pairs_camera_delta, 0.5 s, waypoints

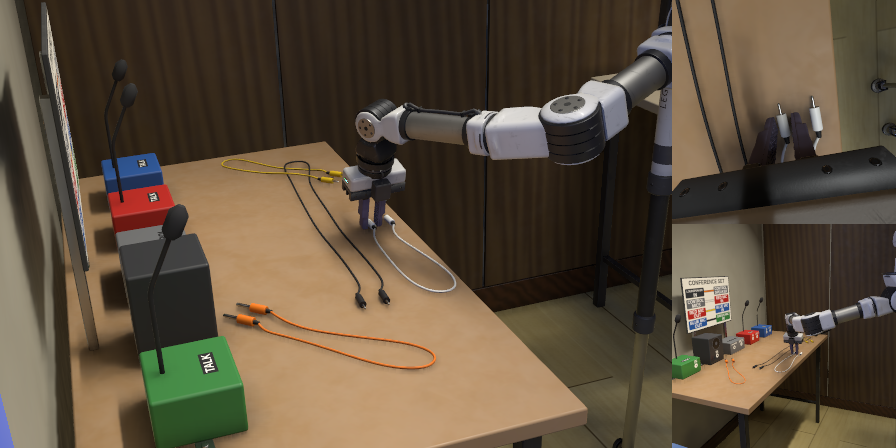R 68 -7 1695, -3 79 61, 93 -19 30, 19. Base. Camera 703, -5 -91 -41

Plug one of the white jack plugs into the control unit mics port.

position x=-1 y=-13 z=-6 grip=-19
